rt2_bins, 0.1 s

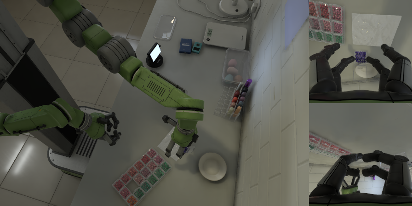R 364 -105 84, 55 20 -81, -36 93 -1, 0, tips 0 -1 147, 18 11 108, -18 11 108, -18 -11 108. L 616 -91 81, 0 -10 -99, 39 92 -9, 99, tips 18 57 147, 18 -57 147, -18 -22 145, -18 23 145. Camera 613 -378 904, -16 47 -87, 96 27 -3

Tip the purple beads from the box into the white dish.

0 134 122 131 128 129 123 255 128 128 128 128 128 128 128 128 128 128 128 128 146 125 130 128 115 126 56 128 128 128 128 128 128 128 128 128 128 128 128
